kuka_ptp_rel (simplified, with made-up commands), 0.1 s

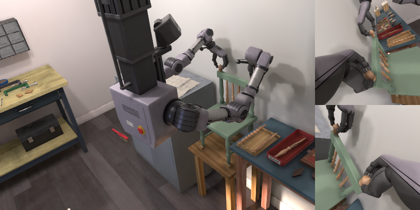R joints 61 6 74 -161 100 162, 676 -155 286, 1 0 -100, 92 39 1, 26, tips 14 27 124, 22 68 125, 5 68 125, -12 62 122, -31 62 110. L joints 85 -6 29 33 -96 -57, 712 98 286, 0 0 -100, -30 95 0, 25, tips 14 -27 124, 22 -68 125, 5 -68 126, -12 -61 122, -31 -62 109. Torso joints 479. Base. Camera -628 -912 1110, 51 67 -53, 72 -68 -16

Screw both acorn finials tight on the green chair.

R: PTP_REL {A1 0.42, A2 0.44, A3 -1.47, A4 2.20, A5 -0.29, A6 -2.98}
R: GRIP(28.3)
R: SET_thumb({thumb_x -0.1, thumb_y -1.8, thumb_z 0.0})
R: SET_index({index_x 0.1, index_y 1.6, index_z 0.0})
R: SET_middle({middle_x 0.0, middle_y 1.8, middle_z 0.1})
R: SET_ring({ring_x 0.0, ring_y 2.0, ring_z 0.0})
R: SET_little({little_x -0.6, little_y 1.9, little_z 0.0})
L: PTP_REL {A1 -2.62, A2 -0.43, A3 5.39, A4 -1.78, A5 -0.75, A6 4.03}
L: GRIP(28.1)
L: SET_thumb({thumb_x 0.0, thumb_y 1.7, thumb_z 0.6})
L: SET_index({index_x 0.0, index_y -1.4, index_z 0.0})
L: SET_middle({middle_x 0.0, middle_y -2.7, middle_z 0.1})
L: SET_ring({ring_x 0.0, ring_y -2.0, ring_z 0.0})
L: SET_little({little_x -0.6, little_y -1.9, little_z 0.0})
